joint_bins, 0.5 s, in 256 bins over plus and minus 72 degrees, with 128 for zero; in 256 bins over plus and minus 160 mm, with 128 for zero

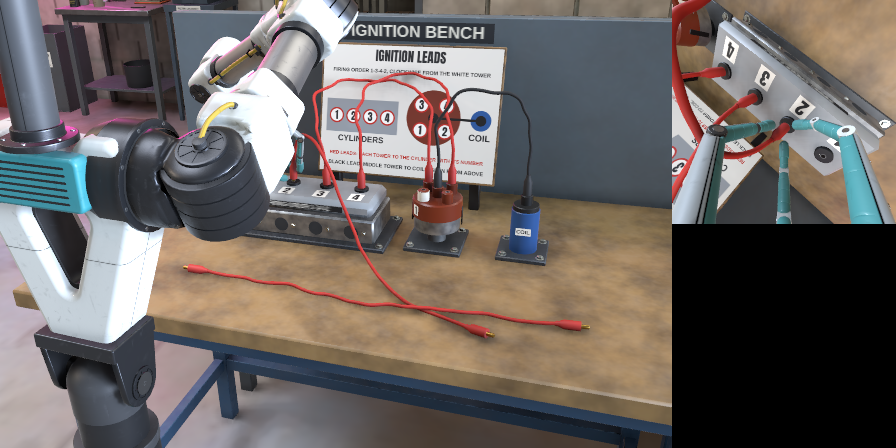R joints 115 2 -125 87 91 -69 -15, 700 23 135, 37 -24 -90, -6 96 -28, 30, tips 0 -22 200, 18 11 199, -19 11 199. Torso joints 366. Base. Camera -615 -610 699, 84 34 -43, 36 -93 -4

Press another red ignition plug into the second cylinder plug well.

129 128 129 128 128 127 128 44 128 128 128 128 128 128 128 128 128 128 128 128 128
